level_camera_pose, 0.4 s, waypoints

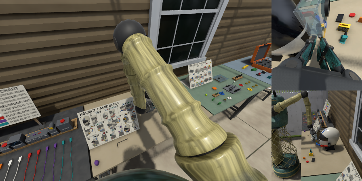R 160 710 631, 53 59 61, 39 46 -79, 14. Base. Head -15 40. Camera 1684, 0 64 77, 100 0 0
R540678408553559561539546421014 B500500500 E500500

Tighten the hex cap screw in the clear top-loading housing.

R540678408552558562537549422000
